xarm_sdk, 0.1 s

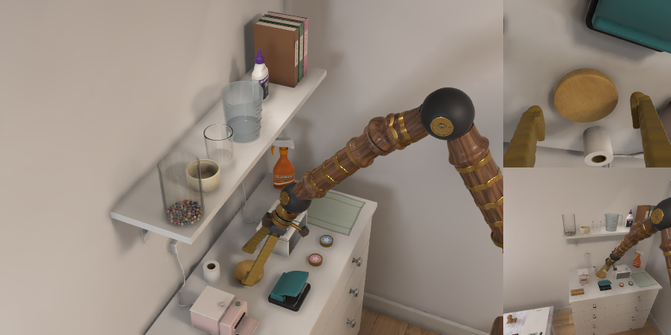R 110 -905 851, 21 -42 -88, 90 44 0, 124. Camera 1419 -190 2398, -70 -37 -61, -45 89 -3
arm.set_servo_cartesian([110.5, -904.6, 850.8, 179.9, 28.2, 116.1])
arm.set_gripper_position(755)

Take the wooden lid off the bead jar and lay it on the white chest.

arm.set_servo_cartesian([106.4, -895.2, 889.2, 180.0, 28.1, 116.2])
